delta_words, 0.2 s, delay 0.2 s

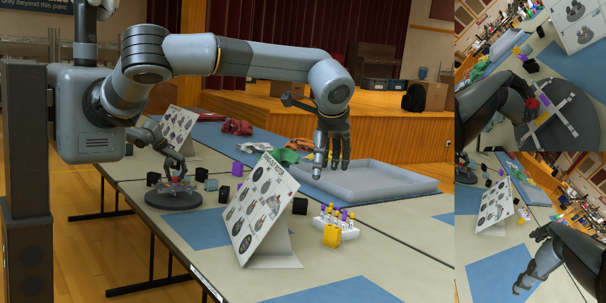R 236 242 947, 0 100 0, 44 0 90, 96, tips 17 -13 122, 29 106 123, 6 107 125, -18 107 121. L -176 523 1711, 0 100 -2, -93 0 -36, 21, tips 17 -28 123, 25 -66 124, 6 -67 123, -13 -41 62. Base. Camera 1425, 2 23 97, 100 -8 0

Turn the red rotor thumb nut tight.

R right 2 tipaway 0t500500500 L away 3 cw 35 close 14t501484496i500505499m500506499r500499495 B500500500
